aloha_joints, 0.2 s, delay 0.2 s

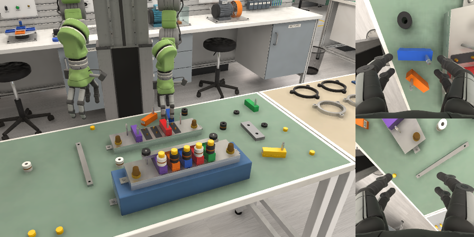R joints -6 -25 82 53 57 -145 85, 465 -158 165, -1 -1 -100, 93 -36 -1, 93, tips 18 -55 146, 18 55 146, -18 54 146, -18 -54 147. L joints -13 -36 39 100 48 -132 -120, 328 141 43, -1 0 -100, 100 -1 -1, 93, tips 18 55 146, 18 -54 147, -18 -54 147, -18 54 147. Torso joints 771. Base. Camera 1433 -18 680, -84 16 -52, 19 98 0
[-0.222, -0.621, 0.689, 1.751, 0.843, -2.299, -2.090, 0.74, 0.018, 0.055, 0.146, 0.018, -0.054, 0.147, -0.018, -0.054, 0.147, -0.018, 0.054, 0.147, -0.109, -0.430, 1.426, 0.933, 0.996, -2.527, 1.478, 0.74, 0.018, -0.055, 0.146, 0.018, 0.055, 0.146, -0.018, 0.054, 0.146, -0.018, -0.054, 0.147, 0.771, 0.000, 0.000, 0.000]

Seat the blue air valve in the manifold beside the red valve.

[-0.225, -0.597, 0.627, 1.736, 0.783, -2.205, -2.149, 0.74, 0.018, 0.055, 0.147, 0.018, -0.054, 0.147, -0.018, -0.054, 0.147, -0.018, 0.055, 0.147, -0.109, -0.430, 1.426, 0.933, 0.997, -2.528, 1.478, 0.74, 0.018, -0.054, 0.146, 0.018, 0.055, 0.146, -0.018, 0.055, 0.146, -0.018, -0.055, 0.147, 0.771, 0.000, 0.000, 0.000]
